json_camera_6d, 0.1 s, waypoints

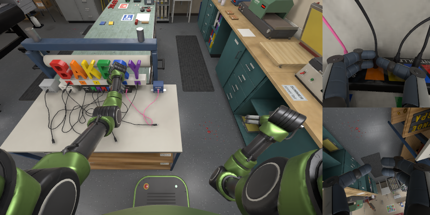R 485 74 662, -11 9 99, -98 -19 -10, 18, tips 0 -18 130, 12 17 130, -12 17 130. L -324 -119 947, 4 53 85, -100 -3 6, 1, tips 0 8 125, 12 -10 130, -12 -11 131. Base. Head 0 55. Camera 740, 0 -57 -82
{"right": {"position": [0.485, 0.074, 0.662], "rotation": [-0.184, 0.977, -0.111, -0.976, -0.195, -0.095], "gripper": 0.018, "thumb": [0.000, -0.018, 0.130], "index": [0.012, 0.017, 0.130], "middle": [-0.012, 0.017, 0.130]}, "left": {"position": [-0.324, -0.119, 0.947], "rotation": [-0.063, 0.848, -0.526, -0.997, -0.034, 0.064], "gripper": 0.001, "thumb": [0.000, 0.008, 0.125], "index": [0.012, -0.010, 0.130], "middle": [-0.012, -0.011, 0.131]}, "base": [0.000, 0.000, 0.000], "head": [-0.001, 0.960]}

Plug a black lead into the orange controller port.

{"right": {"position": [0.485, 0.073, 0.662], "rotation": [-0.184, 0.976, -0.118, -0.976, -0.195, -0.093], "gripper": 0.018, "thumb": [0.000, -0.018, 0.129], "index": [0.012, 0.018, 0.130], "middle": [-0.012, 0.018, 0.130]}, "left": {"position": [-0.323, -0.119, 0.945], "rotation": [-0.063, 0.848, -0.526, -0.997, -0.035, 0.064], "gripper": 0.000, "thumb": [0.000, -0.003, 0.118], "index": [0.012, 0.001, 0.123], "middle": [-0.012, 0.002, 0.123]}, "base": [0.000, 0.000, -0.001], "head": [-0.001, 0.960]}
